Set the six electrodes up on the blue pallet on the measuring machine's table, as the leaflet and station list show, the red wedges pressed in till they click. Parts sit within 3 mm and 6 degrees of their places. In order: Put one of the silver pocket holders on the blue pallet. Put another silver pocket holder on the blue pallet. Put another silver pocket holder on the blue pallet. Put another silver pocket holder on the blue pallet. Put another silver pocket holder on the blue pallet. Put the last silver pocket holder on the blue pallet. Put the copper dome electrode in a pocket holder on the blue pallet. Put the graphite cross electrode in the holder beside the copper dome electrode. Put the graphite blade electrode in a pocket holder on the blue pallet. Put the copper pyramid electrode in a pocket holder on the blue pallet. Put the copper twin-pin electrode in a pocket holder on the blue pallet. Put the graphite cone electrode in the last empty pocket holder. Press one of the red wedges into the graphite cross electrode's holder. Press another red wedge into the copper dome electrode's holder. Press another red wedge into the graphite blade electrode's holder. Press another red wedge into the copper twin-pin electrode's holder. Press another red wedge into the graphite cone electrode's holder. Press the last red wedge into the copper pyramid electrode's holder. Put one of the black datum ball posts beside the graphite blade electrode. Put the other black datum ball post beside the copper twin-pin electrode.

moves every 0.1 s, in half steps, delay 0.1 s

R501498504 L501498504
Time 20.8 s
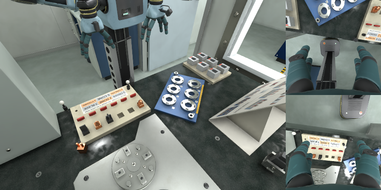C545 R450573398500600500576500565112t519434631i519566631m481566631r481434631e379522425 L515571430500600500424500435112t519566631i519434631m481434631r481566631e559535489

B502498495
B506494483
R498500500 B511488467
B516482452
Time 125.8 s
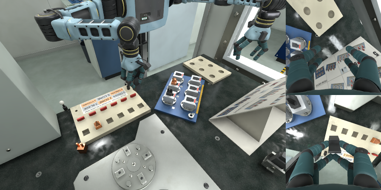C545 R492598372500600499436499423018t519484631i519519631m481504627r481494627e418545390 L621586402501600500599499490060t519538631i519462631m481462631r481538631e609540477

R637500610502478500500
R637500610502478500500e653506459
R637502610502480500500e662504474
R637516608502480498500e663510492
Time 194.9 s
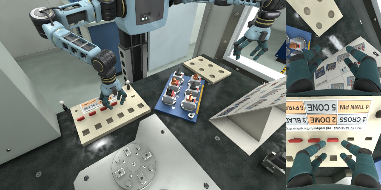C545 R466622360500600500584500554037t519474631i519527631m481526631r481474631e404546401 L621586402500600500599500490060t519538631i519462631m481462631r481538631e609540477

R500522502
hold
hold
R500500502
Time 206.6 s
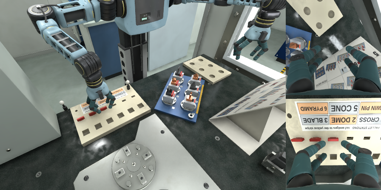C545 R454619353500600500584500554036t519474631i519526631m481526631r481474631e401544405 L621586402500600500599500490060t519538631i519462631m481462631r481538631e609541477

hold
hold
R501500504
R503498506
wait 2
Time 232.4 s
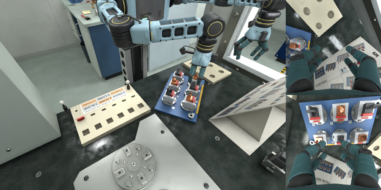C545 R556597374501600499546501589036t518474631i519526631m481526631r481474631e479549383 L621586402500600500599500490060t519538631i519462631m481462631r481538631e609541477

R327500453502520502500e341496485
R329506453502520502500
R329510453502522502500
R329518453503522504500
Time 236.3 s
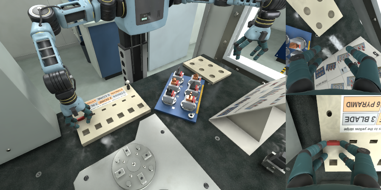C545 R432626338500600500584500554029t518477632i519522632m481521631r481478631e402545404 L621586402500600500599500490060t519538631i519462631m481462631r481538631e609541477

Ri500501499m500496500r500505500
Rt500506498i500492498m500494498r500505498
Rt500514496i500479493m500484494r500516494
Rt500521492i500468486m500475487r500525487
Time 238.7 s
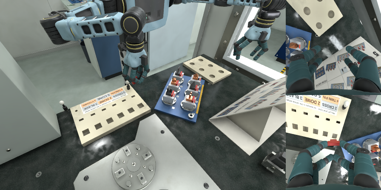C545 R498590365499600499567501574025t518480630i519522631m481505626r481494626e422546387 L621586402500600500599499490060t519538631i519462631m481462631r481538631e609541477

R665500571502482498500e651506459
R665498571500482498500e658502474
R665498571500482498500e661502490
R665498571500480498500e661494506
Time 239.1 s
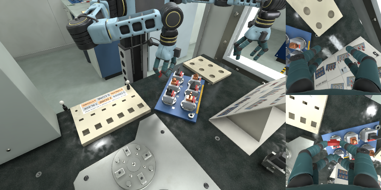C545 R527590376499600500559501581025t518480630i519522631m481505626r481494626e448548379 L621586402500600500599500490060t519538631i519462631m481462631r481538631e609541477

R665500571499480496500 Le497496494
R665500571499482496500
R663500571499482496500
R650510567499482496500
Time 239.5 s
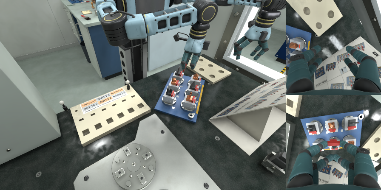C545 R556589388499600500549500587025t518480630i519522631m481505626r481494626e477546382 L621586402500600500599500490060t519538631i519462631m481462631r481538631e609540477

R632526558497484496500
R592560541497490496500
R551590524497494496500
R518596509
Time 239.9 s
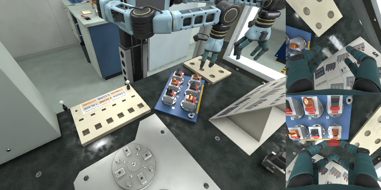C545 R577596397498600500541501591025t518480630i519522631m481505626r481494626e500545395 L622586402500600500599500490060t519538631i519462631m481462631r481538631e609540478

R502582502
R498552502
R498526502
hold
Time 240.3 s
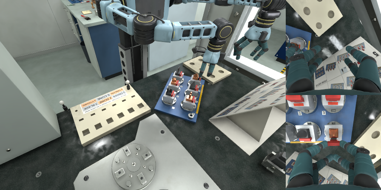C545 R579609397499600500541501591025t518480630i519522631m481505626r481494626e502552397 L621586402500600500599500490060t519538631i519462631m481462631r481538631e609540477

hold
hold
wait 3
R494498501
R492500499
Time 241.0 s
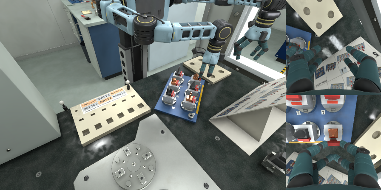C545 R579610397500600499540501591025t518480630i519522631m481505626r481494626e502552397 L621586402500600500599500490060t519538631i519462631m481462631r481538631e609540478

hold
hold
R496498501
Rt500521492i500465482
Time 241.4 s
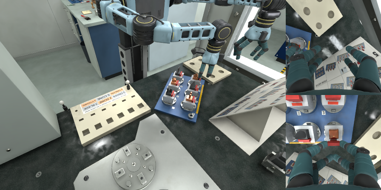C545 R578610397500600499540501591025t518480630i519522631m481505626r481494626e501553397 L621586402500600500599500490060t519538631i519462631m481462631r481538631e609540478

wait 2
R494498503500502500500
R492502503
R494506501
R496510501
R496512501
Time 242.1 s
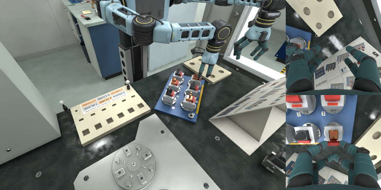C545 R578611397500600499541501591025t518480630i519522631m481505626r481494626e501553396 L621586402500600500599500490060t519538631i519462631m481462631r481538631e609540478

R496510503
hold
hold
hold
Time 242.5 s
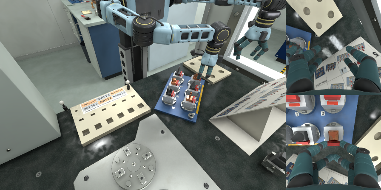C545 R578612398500600499541501591025t518480630i519522631m481505626r481494626e501554397 L621586402500600500599500490060t519538631i519462631m481462631r481538631e609540478

R496508501
R496518501
R496526501
R496524501
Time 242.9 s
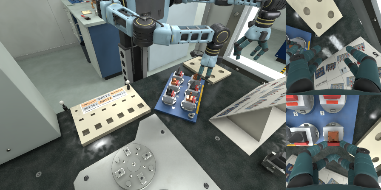C545 R578614398500600500541500591025t518480630i519522631m481505626r481494626e501554397 L621586402500600500599500490060t519538631i519462631m481462631r481538631e609540478

R496516499
hold
hold
hold
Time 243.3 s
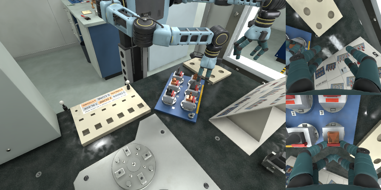C545 R578616398500600500541500591025t518480630i519521631m481505626r481494626e501555397 L621586402500600500599500490060t519538631i519462631m481462631r481538631e609540478

R496502501
R496496501
R496492501
R496490501
hold
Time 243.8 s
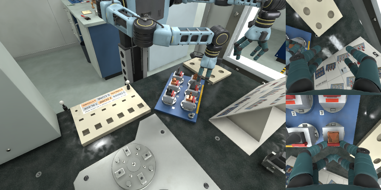C545 R578616397499600500541500591025t518480631i519521631m481505626r481494626e501555397 L621586402500600500599500490060t519538631i519462631m481462631r481538631e609540477

hold
hold
hold
hold
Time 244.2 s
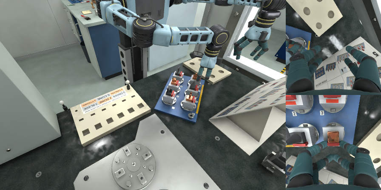C545 R578615397500600500541500591025t518480631i519521631m481505626r481494626e501555397 L621586402500600500599500490060t519538631i519462631m481462631r481538631e609540478

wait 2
R496500501
R496502501t500517495i500473488m500488494r500512494
R496504501t500506498i500490497m500496498r500504498
Rt500499500i500501500m500501500r500499500
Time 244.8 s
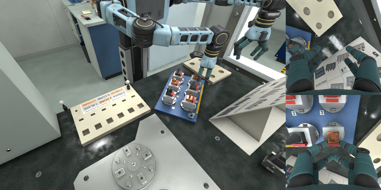C545 R578615397500600499541500591026t518479631i519521631m481505626r481494626e501555397 L621586402500600500599500490060t519538631i519462631m481462631r481538631e609540478

R496500501t500497500i500503500m500503500r500497500
Rt500495500i500505500m500505500r500495500
Rt500494500i500506500m500514503r500487503
Rt500497500i500504500m500515504r500486504
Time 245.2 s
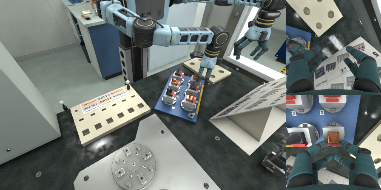C545 R578616397500600499541501591034t518475631i519525631m481509626r481490626e501555397 L621586402500600500599500490060t519538631i519462631m481462631r481538631e609540478

Ri500500499m500514504r500487504
Rt500501500i500498500m500509502r500492502
Rr500495501
Rm500503501
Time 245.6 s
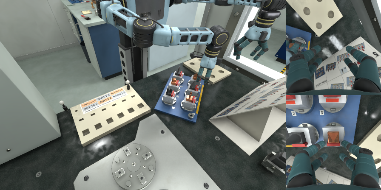C545 R578616397500600499541501591037t518473631i519527631m481524630r481476631e501555397 L621586402500600500599500490060t519538631i519462631m481462631r481538631e609540478

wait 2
R496482501r500499500
R494462501
R482438501500492498500
R462426501502480498500
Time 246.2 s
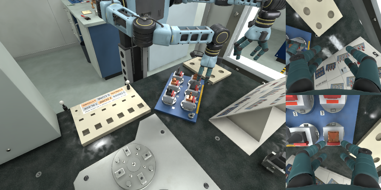C545 R578613397500600500541500591036t518474631i519526631m481526631r481474631e501554396 L621586402500600500599500490060t519538631i519462631m481462631r481538631e609540478

R419438500503454495500
R376460499507430493500t500501500i500499500m500498499r500501500
R342482499508410490500m500499500
R327494500510402490500m500498500
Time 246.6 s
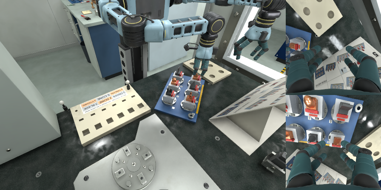C545 R566603397503600501519499598036t518474631i519526631m481526631r481474631e488551387 L622586402500600500599500490060t519538631i519462631m481462631r481538631e609540478

R323500500510398490500t500501500m500499500
R326504502510398490500i500499500
R326506502510398490500t500504499i500494499m500494499r500506499
R328508502511398492500t500501500i500499500m500499500r500501500
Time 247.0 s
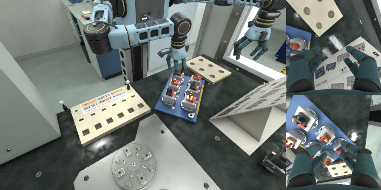C545 R536602397508599509460495591034t518475631i519525631m481524631r481475631e457553379 L621586402500600500599500490060t519538631i519462631m481462631r481538631e609540477

R327510500509398492500m500501500
R328514502509398492500
R328514502510398490500
R336512504510402490500
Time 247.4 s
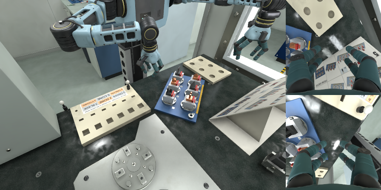C545 R506604397506598518414496551031t518476631i519523631m481523631r481477631e426551385 L621586402500600500599500490060t519538631i519462631m481462631r481538631e609540477

R367508503509420492500
R405504502506442497500
R447502501504466499500
R476500502
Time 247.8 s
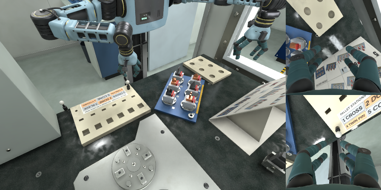C545 R482605397501597525400501503031t518476631i519524631m481524631r481476631e406546399 L621586402500600500599500490060t519538631i519462631m481462631r481538631e609540477

hold
hold
R498500502
hold
hold
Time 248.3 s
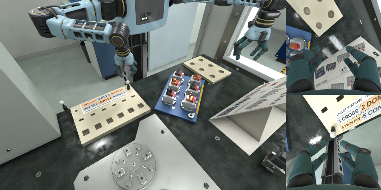C545 R479605397499597526400500496031t518476631i519524631m481524631r481476631e405545401 L621586402500600500599500490060t519538631i519462631m481462631r481538631e609540477

hold
hold
R501498504
R503498504
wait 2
R501500504
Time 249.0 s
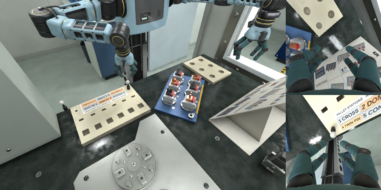C545 R479605397499597526400500496031t518476631i519524631m481524631r481476631e405545400 L621586402500600500599500490060t519538631i519462631m481462631r481538631e609540477

hold
hold
R500510500498500500500
R500522498
R500536498
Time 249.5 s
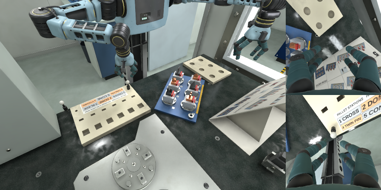C545 R479607397499597526400500496031t518476631i519524631m481524631r481476631e405545400 L621586402500600500599500490060t519538631i519462631m481462631r481538631e609540477

R498542500
R498540500
R498532502
R500520502
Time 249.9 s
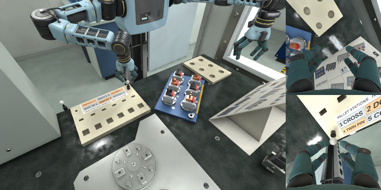C545 R479614397499597526400500496031t518476631i519524631m481524631r481476631e406547400 L621586402500600500599500490060t519538631i519462631m481462631r481538631e609540477

hold
hold
Rt500506500i500494500m500494500r500505500
Rt500512500i500488500m500488500r500511500
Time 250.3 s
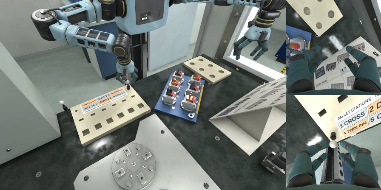C545 R479616397499597525400500496031t518476631i519524631m481524631r481476631e406547399 L621586402500600500599500490060t519538631i519462631m481462631r481538631e609540477

Rt500512500r500511500
Rt500505500i500495500m500493500r500510500
Rt500499499i500500499m500495500r500504500
R498500502t500503499i500496499m500499500r500501500
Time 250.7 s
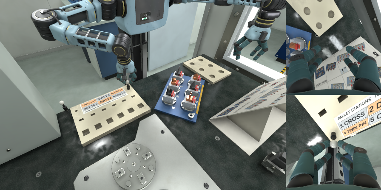C545 R479616397499597525400500496017t518485632i519517632m481513631r481488631e406547399 L621586402500600500599500490060t519538631i519462631m481462631r481538631e609540477

Rt500512496i500484494m500488495r500510495
Rt500519492i500473488m500478488r500521489
Rt500523489i500466482m500473483r500527484
Rm500478486r500521486
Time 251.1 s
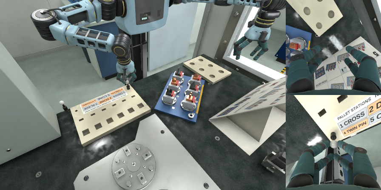C545 R479616397499597525400500496014t518487631i519517631m481505628r481494628e406547399 L621586402500600500599500490060t519538631i519462631m481462631r481538631e609540477

Rr500521487
Ri500467481m500479487
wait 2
R500462502
R505428505
R527416516
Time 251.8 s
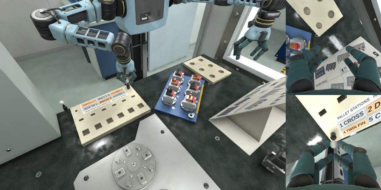C545 R479612397499597525400500496013t518487631i519516631m481505628r481495628e406547400 L621586402500600500599500490060t519538631i519462631m481462631r481538631e609540477

R556430531500498500500
R600458550
R635480566502496500500e634540410
R655494576502494500500e667540410
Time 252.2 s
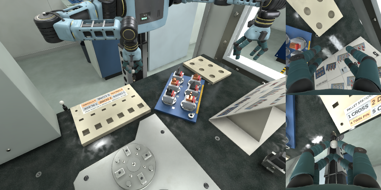C545 R490602402499597525400500495013t518487631i519516631m481505628r481495628e412548394 L621586402501600500599499490060t519538631i519462631m481462631r481538631e609540477

R660498582
R663498583500496498500
R661498584500496498500
R661506584500496498500
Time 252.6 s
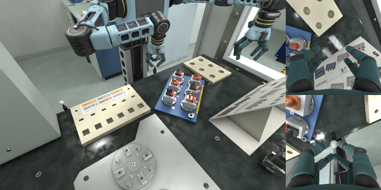C545 R522601417497597525400499491013t518487631i519516631m481505628r481495628e452556380 L621586402500600500599500490060t519538631i519462631m481462631r481538631e609541477

R654516579499496496500
R625534565
R589544547499498496500
R547538526
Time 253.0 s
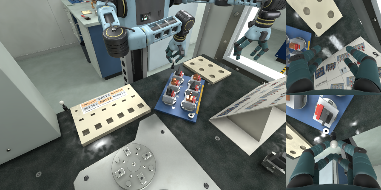C545 R544605428496597525401498489013t518487631i519516631m481505628r481495628e475558383 L622586402500600500599500490060t519538631i519462631m481462631r481538631e609541477

R520522511
hold
hold
hold
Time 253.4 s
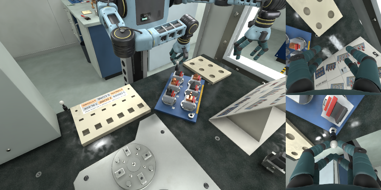C545 R549609430497597525401499489013t518487631i519516631m481505628r481495628e481560385 L621586402500600500599500490060t519538631i519462631m481462631r481538631e609541477

hold
hold
hold
R496498501
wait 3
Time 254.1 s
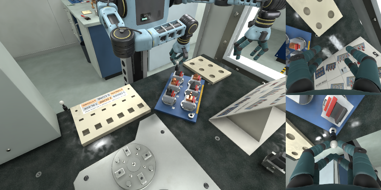C545 R549609430497597525401500489013t518487631i519516631m481505628r481495628e480560385 L621586402500600500599500490060t519538631i519462631m481462631r481538631e609541477

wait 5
R502502500499500504500
R504504497499500506500
R504508499499500506500
R500510500
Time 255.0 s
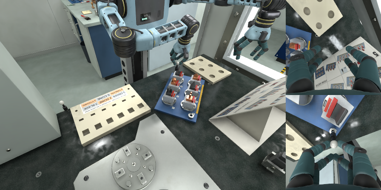C545 R549610430495597525401497489013t518487631i519516631m481505628r481495628e482560386 L621586402500600500599500490060t519538631i519462631m481462631r481538631e609541477

R498512500
R498512500
R498510500
hold
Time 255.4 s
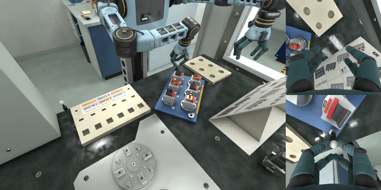C545 R549612430494597525401496489013t518487631i519516631m481505628r481495628e482561386 L621586402500600500599500490060t519538631i519462631m481462631r481538631e609541477

hold
hold
R496506501
R496514501t500516493i500473487m500484491r500516491
R498514500t500505498i500490497m500494497r500506497
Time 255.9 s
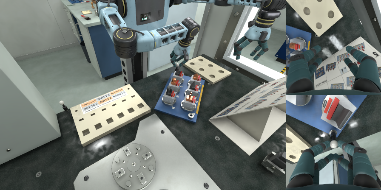C545 R549613430494597525401496489013t518487631i519516631m481505628r481495628e482561386 L621586402500600500599500490060t519538631i519462631m481462631r481538631e609541477

Rt500499500i500501500m500501500r500499500
Rt500497500i500503500m500503500r500497500
Rt500495500i500505500m500505500r500495500
Rt500490500i500510500m500513502r500487502
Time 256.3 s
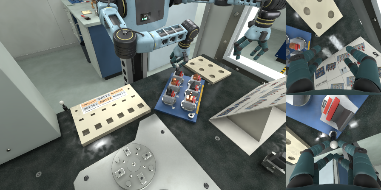C545 R549614430494597525401496489017t518485631i519518632m481507628r481493628e482562386 L621586402500600500599500490060t519538631i519462631m481462631r481538631e609541477

Rt500492500i500507499m500514502r500486502
Ri500503499m500512502r500488502
Rt500499500i500499499
Rm500504501r500496501
